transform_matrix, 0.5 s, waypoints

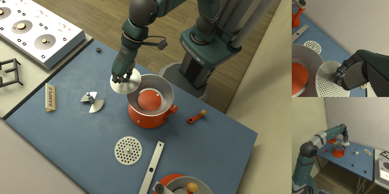R 666 139 228, -7 -5 -100, 97 24 -8, 0, tips 16 40 123, 21 50 124, 5 60 126. Camera 799 433 741, -26 -34 -90, -83 56 3
matrix: -0.245 0.967 -0.073 0.666 0.969 0.242 -0.047 0.139 -0.027 -0.082 -0.996 0.228; gripper: 0.000; thumb: 0.016 0.040 0.123; index: 0.021 0.050 0.124; middle: 0.005 0.060 0.126

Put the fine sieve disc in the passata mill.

matrix: -0.358 0.934 -0.002 0.605 0.934 0.358 -0.007 0.220 -0.006 -0.005 -1.000 0.173; thumb: 0.014 0.051 0.119; index: 0.021 0.049 0.123; middle: 0.005 0.049 0.121
